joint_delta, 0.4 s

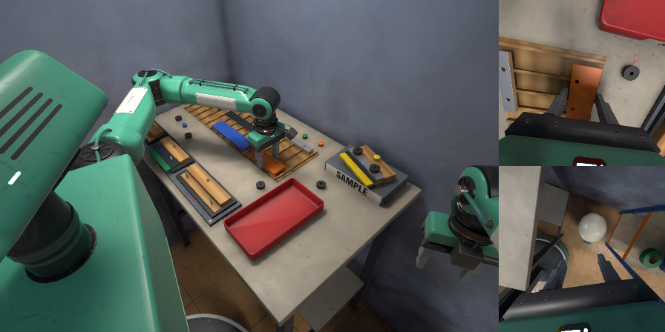R joints 109 34 -105 96 -75 85 15, 604 -151 120, 0 -1 -100, 70 -71 0, 61. L joints 82 71 -84 117 87 -90 -29, 491 368 23, -1 0 -100, -97 -26 1, 54. Torso joints 550. Base. Camera 216 -269 652, 23 69 -68, 92 -39 -9

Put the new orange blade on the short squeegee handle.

L500500500501498501504486 B500500500
